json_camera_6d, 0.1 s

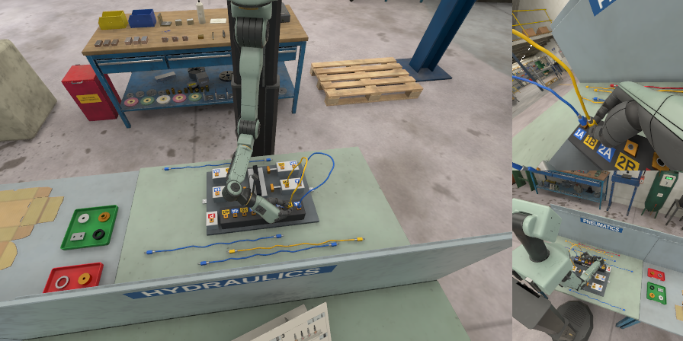R 140 162 1055, 76 2 66, 45 71 -54, 0, tips 20 43 148, 22 69 150, 8 54 76, -14 52 67. Base. Camera 1033, -1 -62 -79
{"arm": {"position": [0.140, 0.162, 1.055], "rotation": [0.475, -0.705, -0.527, 0.452, 0.709, -0.541], "gripper": 0.000, "thumb": [0.020, 0.043, 0.148], "index": [0.022, 0.069, 0.150], "middle": [0.008, 0.054, 0.076], "ring": [-0.014, 0.052, 0.067]}, "base": [0.000, 0.000, 0.000]}

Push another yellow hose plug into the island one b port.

{"arm": {"position": [0.143, 0.165, 1.072], "rotation": [0.483, -0.696, -0.531, 0.455, 0.718, -0.528], "gripper": 0.000, "thumb": [0.025, 0.080, 0.131], "index": [0.030, 0.032, 0.130], "middle": [0.008, 0.054, 0.076], "ring": [-0.014, 0.052, 0.067]}, "base": [0.000, 0.000, 0.000]}
